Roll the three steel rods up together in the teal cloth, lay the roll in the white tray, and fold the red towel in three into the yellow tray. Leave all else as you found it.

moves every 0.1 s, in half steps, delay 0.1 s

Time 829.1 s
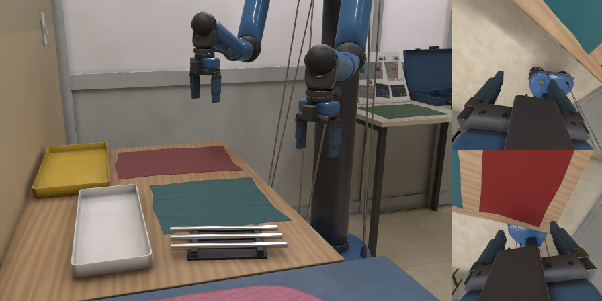C517 R484565613500600500435500576094e520530680 L559586532500600500435500576094e594533603

hold
B501502499
B503506497
B506513495
B509519492
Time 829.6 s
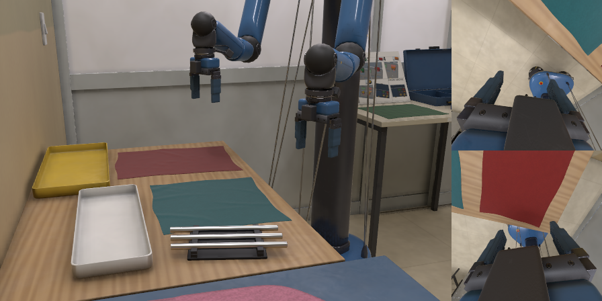C517 R484565612500600500436500577094e521530679 L558585531500600500436500577094e594533602

B512526489
B514531486
B517537484
B520542482
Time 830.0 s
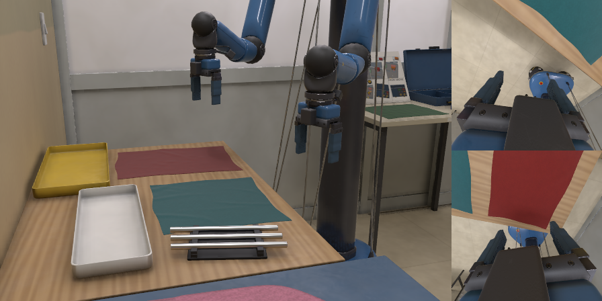C517 R485565603500600500439500579094e523530670 L556586518500600500439500579094e594533590

B522547479
B524550477
B526554476
B528557475
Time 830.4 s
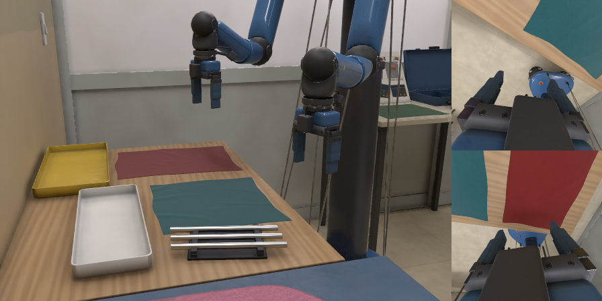C517 R486565587500600500444500583094e528530653 L551585498500600500444500583094e594533569

B529560473
B530562472
B530563472
L500500500 B531564472
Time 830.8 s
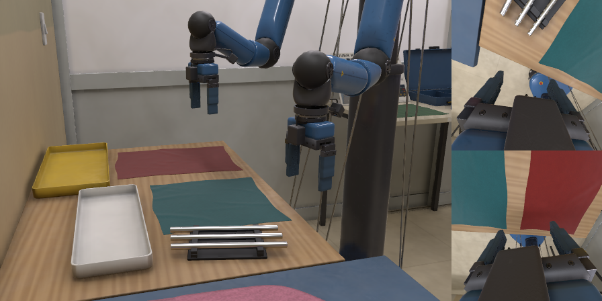C517 R485565569500600500450500587094e532530629 L543586476500600500450500587094e591533540

B531564471
B531564471
B530563472
B530561473
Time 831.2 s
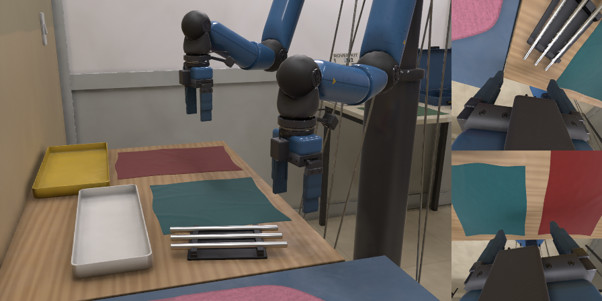C517 R482565546500600500459500591094e535530604 L531586447500600500459500591094e586533510

B528558474
B527555476
B525552477
B523548478
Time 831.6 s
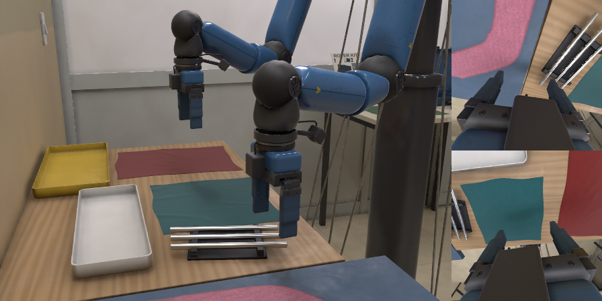C517 R478565527500600500466500594094e535530580 L519586425500600500466500594094e578533483

B520544480
B518539483
B515533486
B513527488
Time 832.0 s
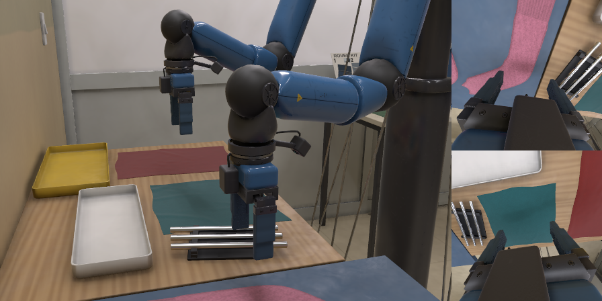C517 R474565513500600500472500596094e534530563 L509586409500600500472500596094e571533463

B510521490
B507515493
B504509496
hold
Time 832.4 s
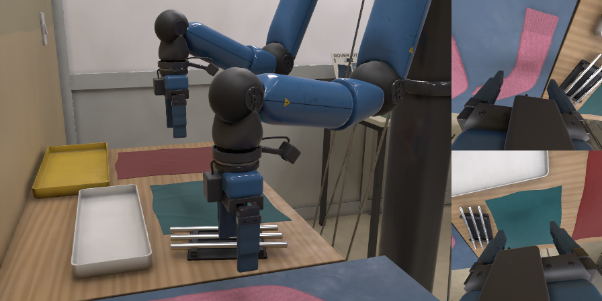C517 R472566508500600500474500597094e533530554 L504586403500600500474500597094e567533453

hold
R526510540497472506488 L498494542500504500489
R552522573495442509476 L494492579500508500477
R563528588499432506500 L496492593500510500500
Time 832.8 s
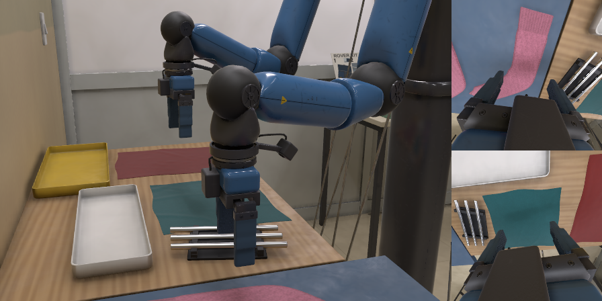C517 R475567513497600499461500592094e536532556 L503585408500600500477500597094e568533454

R563528588502432502467 L496492593500510500467
R561528584506432497500 L495492591500510500500
R559528582506432497484 L493494587500510500485
R559528582504434498500 L493494587502510500500
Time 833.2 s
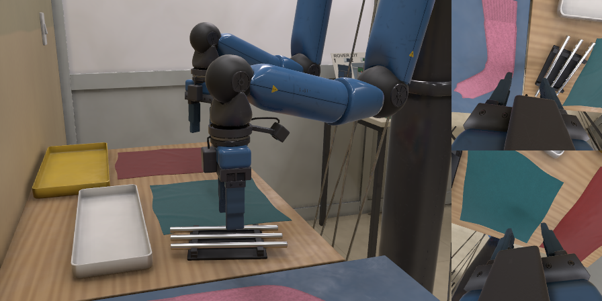C517 R489573532497600498420499560051e554538570 L502583429500600499484501599053e573536462

R559528582504434498488 L493494589502510500488
R561528584504432498500 L493492591500510500500
R561528586502432498488 L495492591500510500489
R561526584502432500500 L495492589502510502500
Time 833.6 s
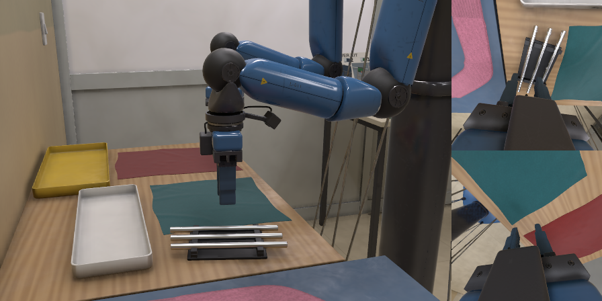C517 R502579551500600499401500513027e572538579 L500582448500600499492501600030e576537468

R556524577502436500500 L494494583502510500500
R535516547502460500500 L497496551
R510506515 L498498516
hold
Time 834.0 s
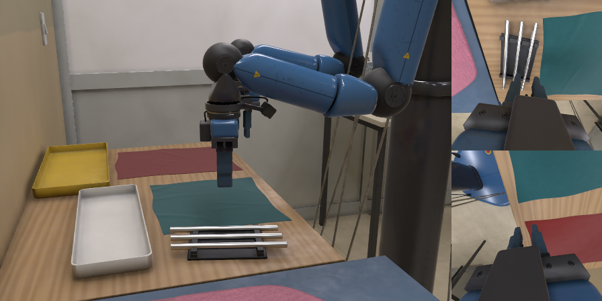C517 R511584564500600499403500476022e588535582 L500581463500600499497501600026e578537471

hold
hold
hold
R502504502 L502504500
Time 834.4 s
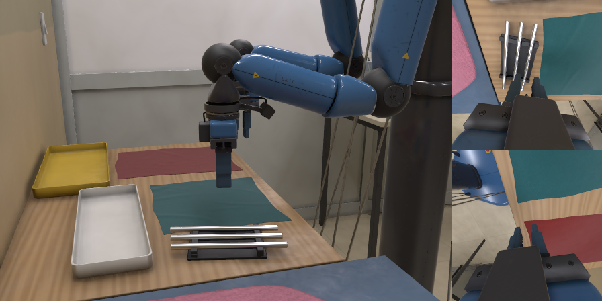C517 R511584564500600500403500476022e588535582 L499581462500600500497500600026e577537471

R502518500e502518500 L500518500e502518500
R500534500e500536500 L500534500e502536500
R500544500e500544500 L500544500e502544500
R498546498e500542500 L500546500e502542500
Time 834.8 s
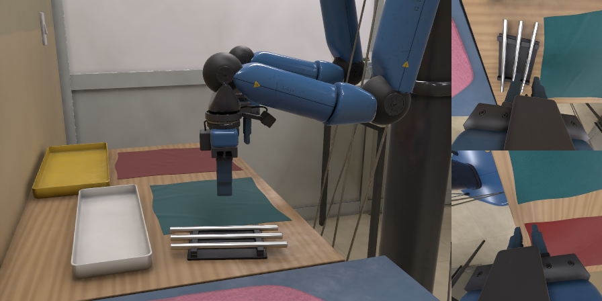C517 R511589564500600500403500476022e588539582 L500586463500600500497500600026e578541471

R500542500e500540500 L500542500e502542500
R500528500e500538500 L500528500e500538500
L500510500
hold
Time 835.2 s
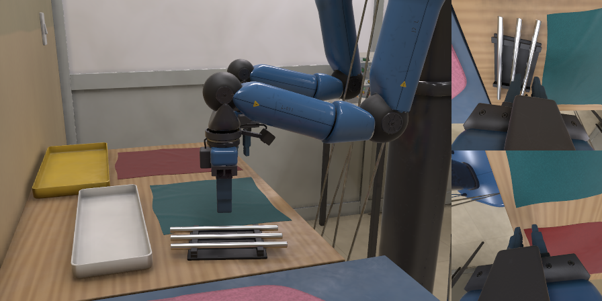C517 R511597564500600500403500476022e588548582 L500594463500600500497500600026e578550471

hold
hold
hold
L500524502
L500548502500500502500
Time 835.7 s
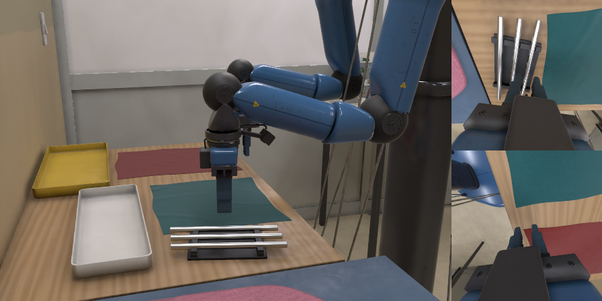C517 R511597564500600500403500476022e588548582 L499594462500600500497500600026e577550471

L502556502
L502552500500500500474
L500532500500500500500
L500510500
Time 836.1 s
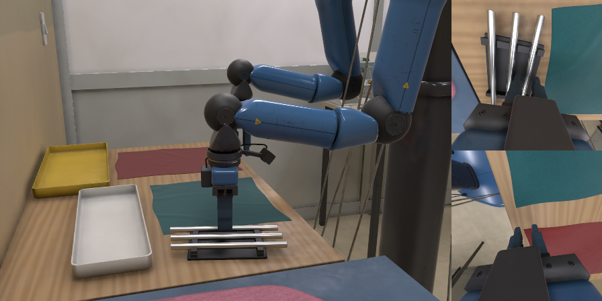C517 R511597564500600500403500476022e588548582 L500605463500600500497500600026e579551471

hold
L500500500
hold
L500500500
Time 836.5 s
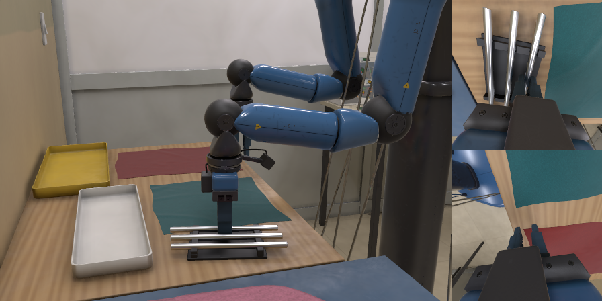C517 R511597564500600500403500476022e588548582 L500607463500600500497500600012e579551471

hold
hold
L500466504500502500500
L501434510500508500500
L499442532500526500500
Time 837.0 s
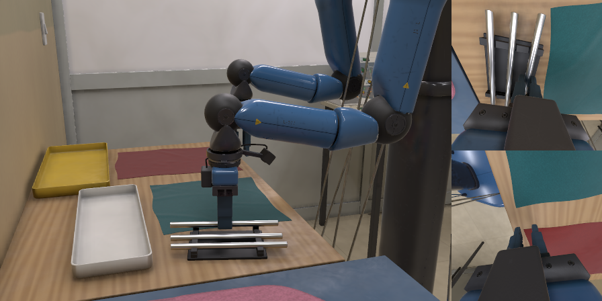C517 R511597564500600500403500476022e588548582 L500602463500600500498500600011e579551471

L500470558500546500500
L498488579500560500500
L499500587500568500500
L499504589500572500500
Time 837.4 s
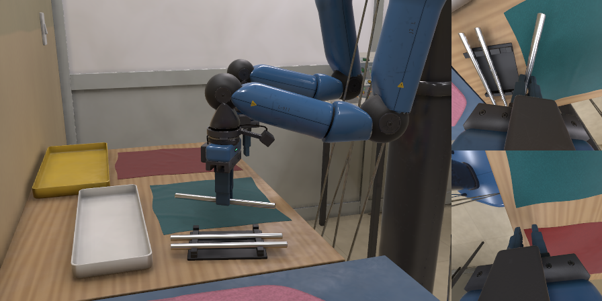C517 R511597564500600500403500476022e588548582 L499596474500600500529500596011e579551472

L499504589502572500500
L499504591502570500500
L499506591500570500500
L499508587500568500500
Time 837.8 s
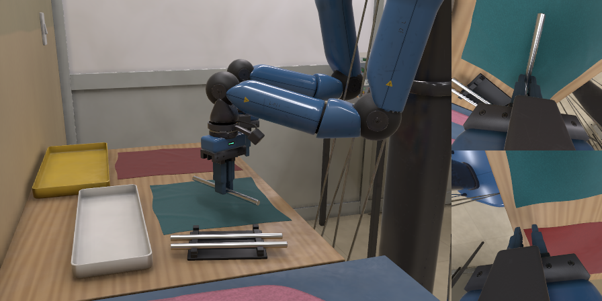C517 R511597564500600500403500476022e588548582 L499597494500600500574500567011e576550476

L500514576502562500500
L501532552502542500500
L499546530500524502500
L499546512
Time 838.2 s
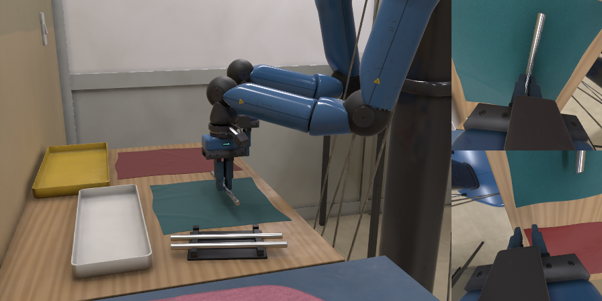C517 R511597564500600500403500476022e588548582 L499603511500600500596500527011e573549480

L500536502502502500510
L500520498502500500506
L500506498
hold
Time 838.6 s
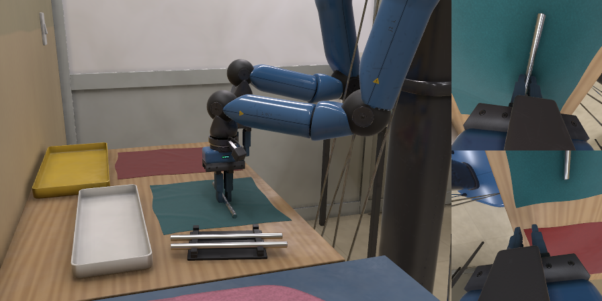C517 R511597564500600500403500476022e588548582 L499610512500600500597500524017e572549480

L502500500
hold
hold
L500466498500498500500
L501436490500492500500
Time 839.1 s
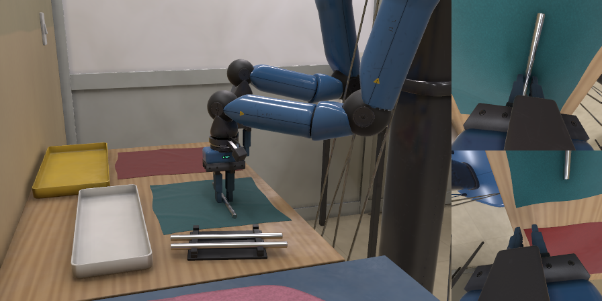C517 R511597564500600500403500476022e588548582 L499610512499600500597500524017e573549480

L500442462500474500500
L501464432500456498503
L501480407500440498500
L501488393500430500505
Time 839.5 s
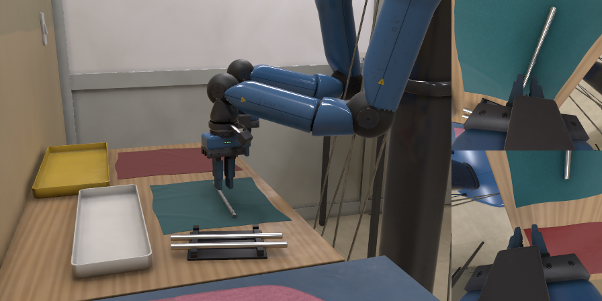C517 R511597564500600500403500476022e588548582 L499599504500600500591500541017e574550478

L503492389498426500500
L501492389498426500507
L501492389500426500500
L501490391500426500500
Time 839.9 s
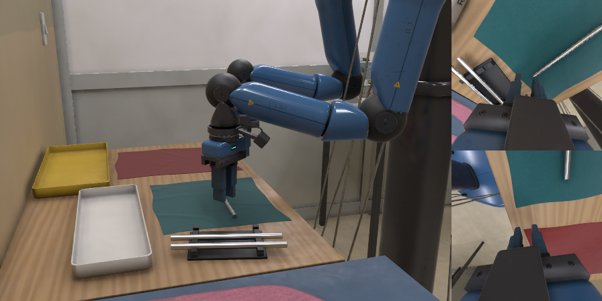C517 R511597564500600500403500476022e588548582 L499597480499600500556500583024e578551473

L501492395498430498500
L500494405498436498500
L500496438498458500500
L499496470498482500500
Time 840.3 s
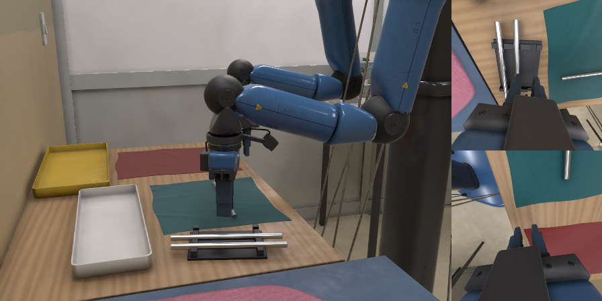C517 R511597564500600500403500476022e588548582 L500595458500600501506499600024e578551470

L499498490498494500500
hold
L500500502500500500500
hold
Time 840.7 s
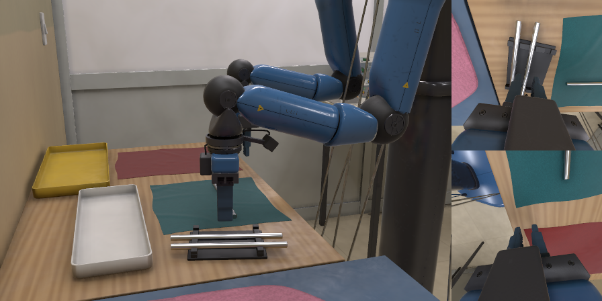C517 R511597564500600500403500476022e588548582 L500595454500600500498500600024e577550469

L500504500
L500522500
L502544500500498500500
L502552500
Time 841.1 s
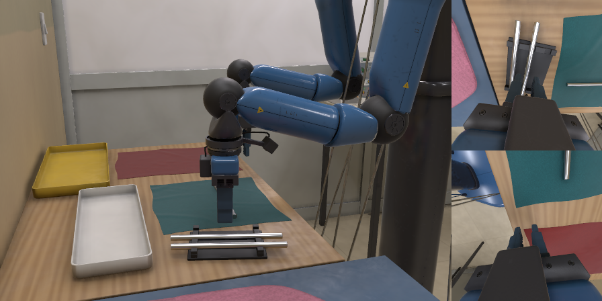C517 R511597564500600500403500476022e588548582 L500597454500600500498500600024e577550469

L500550500500498500500
L498530500
hold
L500498500
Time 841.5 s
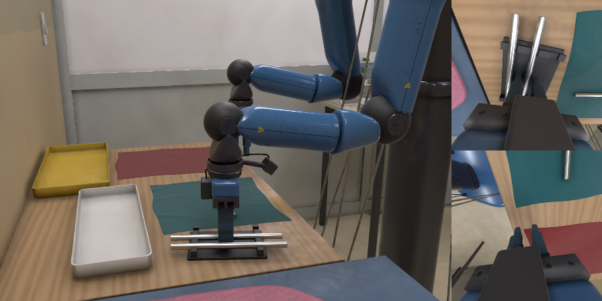C517 R511597564500600500403500476022e588548582 L500607454500600500496500600024e578551469

L502498502500500500476
L500500502
hold
hold
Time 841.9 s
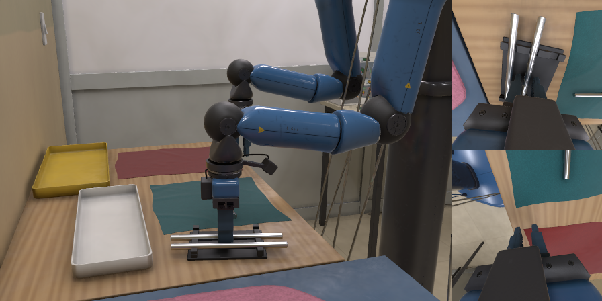C517 R511597564500600500403500476022e588548582 L500607454500600500496500600024e578551469

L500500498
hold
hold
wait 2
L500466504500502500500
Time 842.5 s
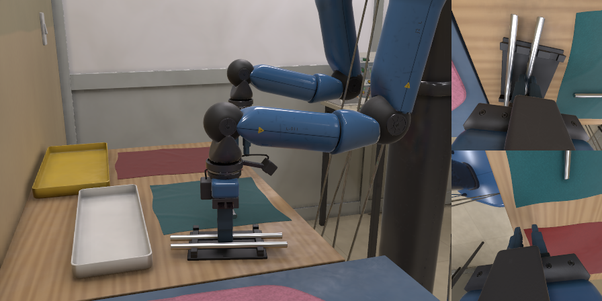C517 R511597564500600500403500476022e588548582 L500607454500600500496500600011e578551469

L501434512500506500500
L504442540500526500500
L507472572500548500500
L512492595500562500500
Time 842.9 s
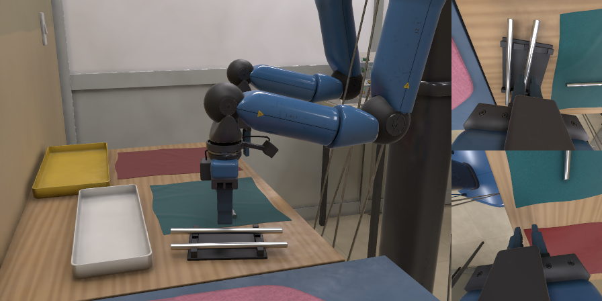C517 R511597563500600500403500476022e588548582 L500597458500600500505500600008e578551470

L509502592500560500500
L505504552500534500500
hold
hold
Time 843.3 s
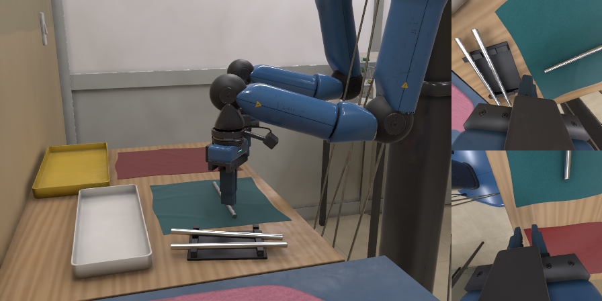C517 R511597564500600500403500476022e588548582 L502597475499600499542501591000e581551472

L496496462500478500522
L492492426500458500525
L491490414502454500500
L492492422502458500526
